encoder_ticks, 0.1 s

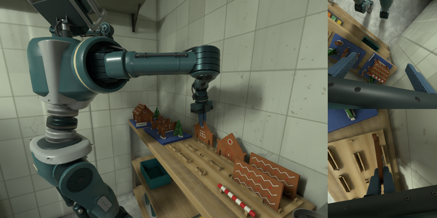R joints 94 64 -109 94 -96 70 -32, 490 -384 137, 12 -6 -99, 89 -44 13, 7. L joints -21 141 58 116 -38 88 -120, 308 159 446, 0 0 -100, 0 100 0, 110. Torso joints 452. Base. Camera -226 -685 385, 77 60 -22, 62 -79 0
3122,2774,806,3118,959,2849,1685,7,1815,3647,2706,3368,1617,3051,683,110,452,0,0,2048

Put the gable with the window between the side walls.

3173,2749,824,3122,996,2919,1690,0,1816,3647,2707,3364,1619,3055,681,110,451,0,0,2048
